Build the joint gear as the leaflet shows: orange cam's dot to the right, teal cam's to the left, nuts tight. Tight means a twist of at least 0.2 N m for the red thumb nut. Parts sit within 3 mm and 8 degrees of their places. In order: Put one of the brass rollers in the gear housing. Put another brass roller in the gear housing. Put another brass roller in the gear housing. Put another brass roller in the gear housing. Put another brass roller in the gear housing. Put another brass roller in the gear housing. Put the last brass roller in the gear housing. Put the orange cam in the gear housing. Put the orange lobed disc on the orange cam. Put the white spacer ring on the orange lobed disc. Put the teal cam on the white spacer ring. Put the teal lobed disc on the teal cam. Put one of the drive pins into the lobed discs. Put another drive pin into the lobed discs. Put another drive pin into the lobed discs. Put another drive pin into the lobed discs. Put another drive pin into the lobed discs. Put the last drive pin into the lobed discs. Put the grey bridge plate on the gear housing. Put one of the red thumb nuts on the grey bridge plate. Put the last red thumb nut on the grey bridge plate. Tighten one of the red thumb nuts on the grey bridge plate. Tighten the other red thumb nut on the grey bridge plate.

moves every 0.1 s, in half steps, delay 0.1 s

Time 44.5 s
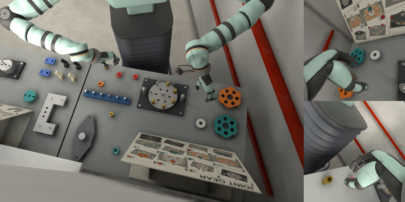C570 R442715378500600500591500541024t512521604i520558605m506558605e358655396 L547701332500600500439500579051t513493605i520429606m505429605e590641396

R475514511499494502500
R489506504499496502500
R497500503
hold
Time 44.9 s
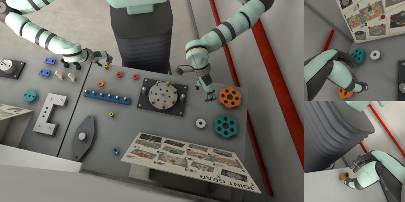C570 R434719381500600500588500547024t512521604i520558605m506558605e355653401 L547701331500600500439500579051t513493605i520429606m505429605e590641396

hold
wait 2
R502498501
R503498503
hold
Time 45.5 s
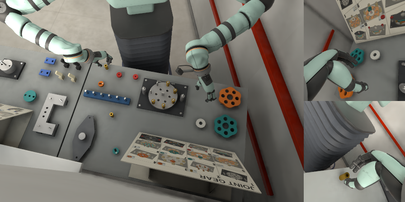C570 R435719381500600500588500547024t512521604i520558605m506558605e355653401 L547701331500600500439500579051t513493605i520429606m505429605e590641396

hold
R502508501
R502518501
R502520501500502500500
R502520501t500503500i500498500m500497500
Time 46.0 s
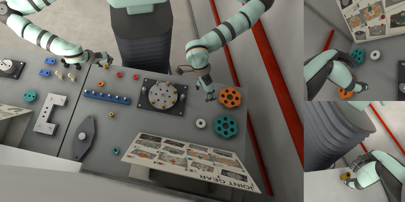C570 R435721381500600500588500547024t512521604i520558605m506558605e355655400 L547701331500600500439500579051t513493605i520429606m505429605e590641396

R503514503t500505500i500495500m500495500
R500506503t500505500
Rt500504500i500495500m500495500
Rt500504500i500495500m500495500
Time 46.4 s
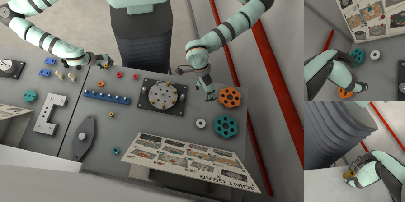C570 R435725381500600500589500546016t513525604i520554605m506554605e356657400 L547701331500600500439500579051t513493605i520429606m505429605e590641396

Rt500504500i500495500m500495500
Rt500499500i500495500m499500500
R502498501t500501500i500498500m499499500
Rt501506498i499499499m500497498
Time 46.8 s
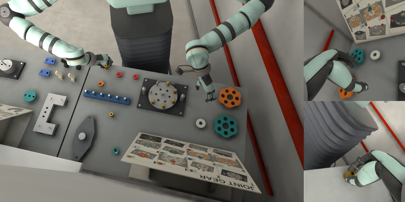C570 R435725381500600500589500546011t513526605i520550606m506550606e356657401 L547701331500600500439500579051t513493605i520429606m505429605e590641396

R502496501t501509498i499499499m500496499
R502490501t501507498m500497499
R504482501500502500500i500498499
R517476496500508500500m500496498
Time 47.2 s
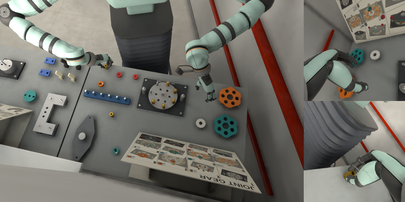C570 R435724381500600500589500546009t513528604i520550605m505550606e356657400 L547701331500600500439500579051t513493605i520429606m505429605e590641396

R536472488500514500500i499497499
R560468477500520500500
R581468468500524500500t500506498
R591470461500526500500t500507498
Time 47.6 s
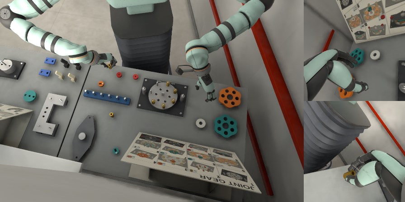C570 R443719377500600500593500537009t513528604i520549605m506550605e359657396 L547701332500600500439500579051t513493605i520429606m505429605e590641396

R594472461498528499500t500508498i500497499m500496498
R596474462498528499500
R596474462498528499500m499495498
R595476464498528499500
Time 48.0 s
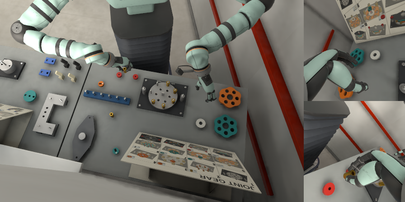C570 R464713368499600501598500517009t513528604i520549605m506550605e372662381 L547701331500600500439500579051t513493605i520429606m505429605e590641396

R595476464498528499500
R596480462498528499500
R593482463498528499500
R578490468497526497500
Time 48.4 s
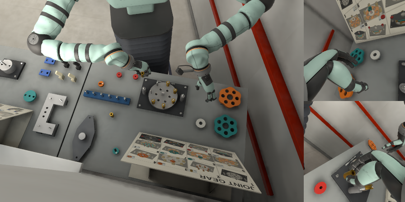C570 R485709360499600501600501496008t513529604i520549605m505549605e390663370 L547701331500600500439500579051t513493605i520429606m505429605e590641396

R562498476496522499500
R536504485497514500500
R514508496498508499500
R502506501
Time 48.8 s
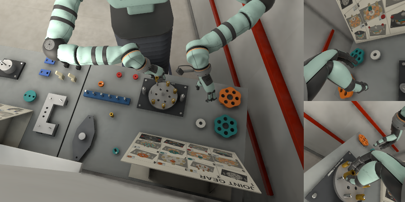C570 R499709354499600501598501480008t513529604i520549605m505549605e403664365 L547701331500600500439500579051t513493605i520429606m505429605e590641396

hold
hold
hold
hold
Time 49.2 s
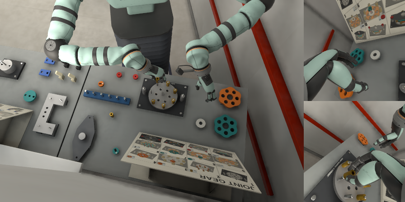C570 R499710354500600500598500479008t513529604i520549605m505549605e403665365 L547701331500600500439500579051t513493605i520429606m505429605e590641396

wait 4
R496502502498500499500
R496508502497500497500
R497508503
R499508502498500499500
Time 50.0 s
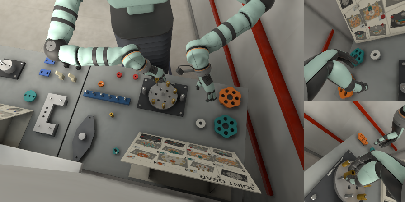C570 R499711354501600499598499479008t513529604i520549605m505549605e403666366 L547701331500600500439500579051t513493605i520429606m505429605e590641396

R499512502i499496499m500497499
R499516502
R499520502
R497522503
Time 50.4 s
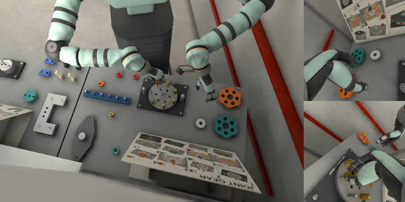C570 R499714353501600499598498479008t513529604i520549605m505549605e402668367 L547701331500600500439500579051t513493605i520429606m505429605e590641396

R497520503
R499514502t500505498i499497499m500497499
R499508502t500502500i500499500m500499500
R499504502t500499500i500501500m500501500
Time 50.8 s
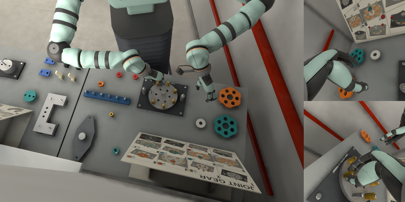C570 R499719354501600498598498479008t513529604i520549605m505549605e403671368 L547701331500600500439500579051t513493605i520429606m505429605e590641396

Rt500499500i500501500m500501500
Rt500498500i500502500m500502500
Rt500498500i500502500m500503500
Rt500495500i500506500m500506500
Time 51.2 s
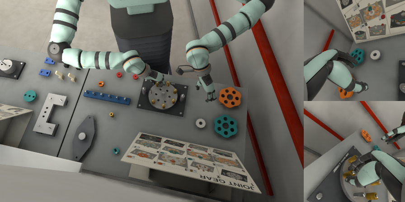C570 R499720353501600498598498479012t512526604i521552606m505551606e403672368 L547701331500600500439500579051t513493605i520429606m505429605e590641396

Rt500495500m500506500
hold
hold
R500486503m501501500
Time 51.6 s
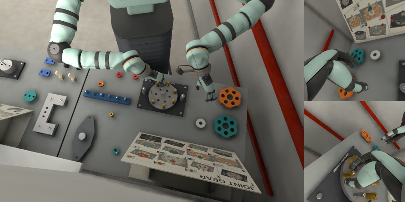C570 R499720353501600498598498479023t512522604i521557606m505558606e403672368 L547701331500600500439500579051t513493605i520429606m505429605e590641396

R500476503i499501500
R499472502500502500500
R496470499500506500500
R487462494500514500500
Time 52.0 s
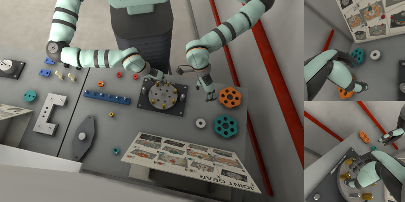C570 R499715353501600498597498478024t512521604i520558606m506558606e403670367 L547701331500600500439500579051t513493605i520429606m505429605e590641396

R475454487500522500500
R458460473500528500500
R441472462502532501500
R427484453502532501500
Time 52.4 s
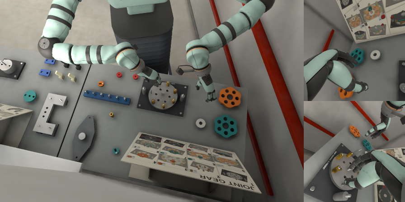C570 R492707348501600498592499460024t512521604i520558606m506558606e398664367 L547701331500600500439500579051t513493605i520429606m505429605e590641396

R421496448500532500500
R420504447500532500500
R420506447500530500500
R420510447502530501500
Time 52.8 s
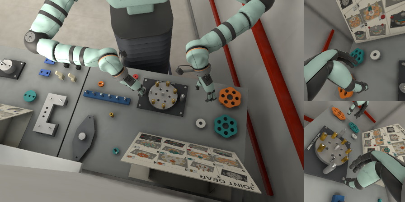C570 R474707336501600499579499439024t512521604i520558606m506558606e386661371 L547701331500600500439500579051t513493605i520429606m505429605e590641396

R420514447502530501500
R421518445500532500500
R423522449499532502500
R435526457499530502500
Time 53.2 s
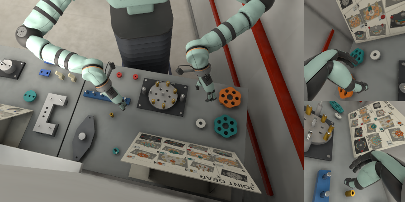C570 R456711324501600500562500422024t512521604i520558606m506558606e377660377 L547701331500600500439500579051t513493605i520429606m505429605e590641396

R448530465500526500500
R467526480499518502500
R487520494499512502500
R497510500
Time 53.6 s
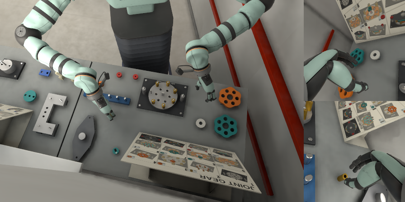C570 R446718317500600500548500412024t512521604i520558606m506558606e374662379 L547701331500600500439500579051t513493605i520429606m505429605e590641396

hold
hold
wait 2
R503496503
hold
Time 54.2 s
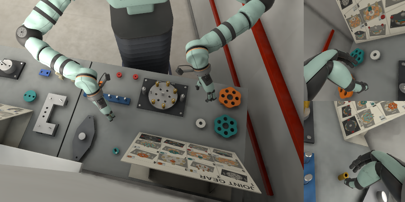C570 R446719317500600500547500412024t512521604i520558606m506558606e374663380 L547701331500600500439500579051t513493605i520429606m505429605e590641396

R502496501
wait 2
R500506503
R501516506
R499522504
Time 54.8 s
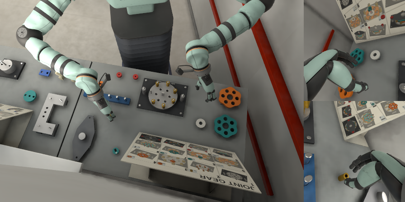C570 R447720317500600500547500412024t512521604i520558606m506558606e375664379 L547701331500600500439500579051t513493605i520429606m505429605e590641396

R500522503t500503500i500496500m500496500
R500514503t500505500i500494500m500494500
R500506503i500494500m500494500
Rt500504500i500494500m500494500
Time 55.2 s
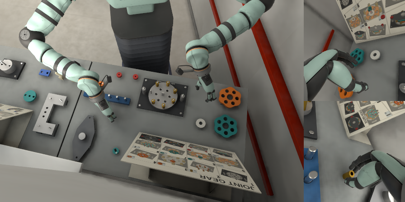C570 R446724317500600500547500412019t512524604i520555606m506555606e375667380 L547701331500600500439500579051t513493605i520429606m505429605e590641396

Rt500504500i500494500m500494500
Rt500504500i500494500m500494500
Rt501502499i500498499m500498499
Rt501507498i499497498m499498498
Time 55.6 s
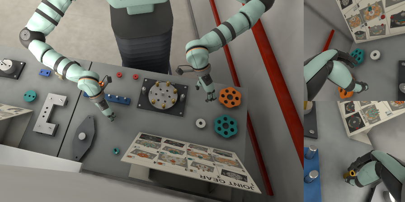C570 R447725317500600500547500412010t512526605i520549606m506549606e375667380 L547701331500600500439500579051t513493605i520429606m505429605e590641396

Rt501510497i499497498m499497498
hold
R500488503500502500500i499495498m500496498
R505480504i499494498
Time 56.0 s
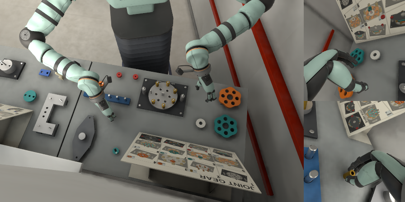C570 R446725317500600500547500412009t513528604i520550606m505549605e375667380 L547701331500600500439500579051t513493605i520429606m505429605e590641396

R515470510500504500500 L500496503
R530464520500508500500
R551460532500512500500
R569456542500514500500
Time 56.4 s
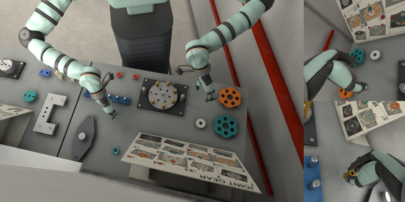C570 R450719319500600500544500410009t513527604i520549605m505548605e376665379 L547701331500600500439500579051t513493605i520429606m505429605e590641396

R578458546500516500500
R580462548500516500500
R581466549500514500500
R583468550500516500500e579492461
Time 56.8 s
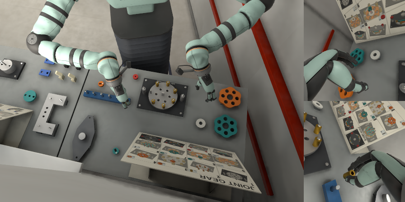C570 R466711329500600500533500405009t513527604i520549605m505548605e386666372 L547701331500600500439500579051t513493605i520429606m505429605e590641396

R583472550502516501500
R579480549502516501500
R565494541500516500500
R548508529500514500500
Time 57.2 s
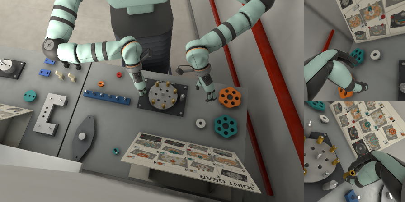C570 R485706340500600500521500402009t513527604i520549605m505548605e405664365 L547701331500600500439500579051t513493605i520429606m505429605e590641396

R524516518500508500500
R506516508
R499508504498502499500
hold
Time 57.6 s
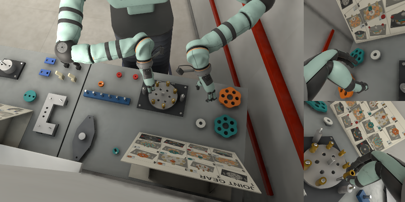C570 R492709344499600500514500401009t513527604i520549605m505548605e413666364 L547701331500600500439500579051t513493605i520429606m505429605e590641396

R499498502500500500500
Rt500509497m500497499
hold
R496502502501500498500
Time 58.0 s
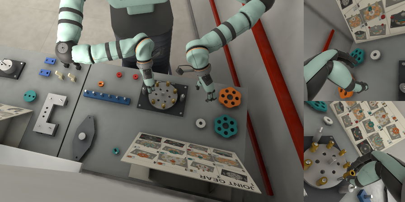C570 R492710344500600500513500401008t512527604i520549605m505548605e413666364 L547701332500600500439500579051t513493605i520429606m505429605e590641396

R494506501502500494500
R497508500
R499508502
R499512502
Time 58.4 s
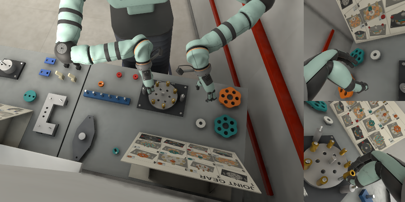C570 R491711343502600501513501401008t512528604i520549605m506549605e412668364 L547701331500600500439500579051t513493605i520429606m505429605e590641396

R499516502
R499520504
R499522504
R499520502
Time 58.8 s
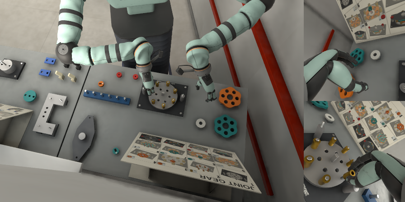C570 R491716344502600501513501401009t512528604i520549605m506549605e412670365 L547701332500600500439500579051t513493605i520429606m505429605e590641396

R499514502t501506498i499496499m500498499
R499508502500500500500t500502500i500499500m500499500
R499502502t500499500i500501500m500501500
R499500502t500499500i500501500m500501500
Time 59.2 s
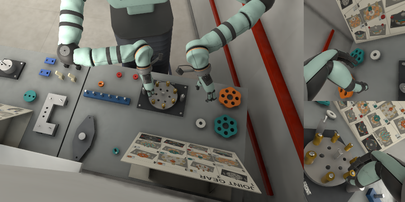C570 R491720343502600501514501401009t512527604i520549606m506549605e412673366 L547701331500600500439500579051t513493605i520429606m505429605e590641396

Rt500499500i500502500m500502500
Rt500498500i500503500m500503500
Rt501494500i500507500m500507500
Rm500507500
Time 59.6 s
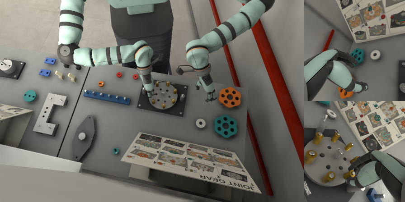C570 R491720343502600501514501401014t511525604i520552606m506551606e412673366 L547701332500600500439500579051t513493605i520429606m505429605e590641396

Rt501498500
hold
R496496502
hold
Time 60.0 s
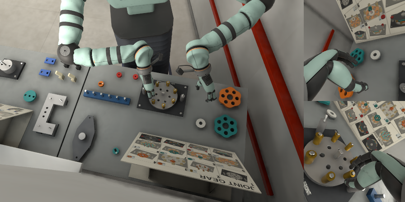C570 R491720343502600501514501401024t512521604i520558606m506558606e412673366 L547701331500600500439500579051t513493605i520429606m505429605e590641396

hold
hold
R499486502
R499474502t500498500i500502500m500502500
R497468503500502500500t500493500i500506500m500506500
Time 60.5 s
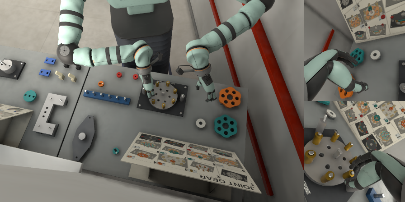C570 R491719343502600501514501401024t512521604i520558606m506558606e412672366 L547701331500600500439500579051t513493605i520429606m505429605e590641396

R491468505500506500500
R468468510500512500500
R446472515499518502500
R422482519499520502500
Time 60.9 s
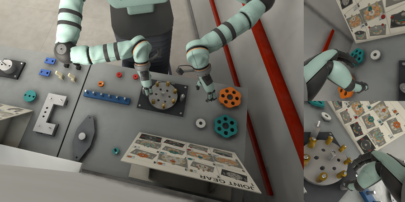C570 R488712344502600501509501400035t512515604i520563606m506564606e410669365 L547701331500600500439500579051t513493605i520429606m505429605e590641396

R404494525502522501500
R397506527502522501500
R399512525500522503500
R400516527500522503500
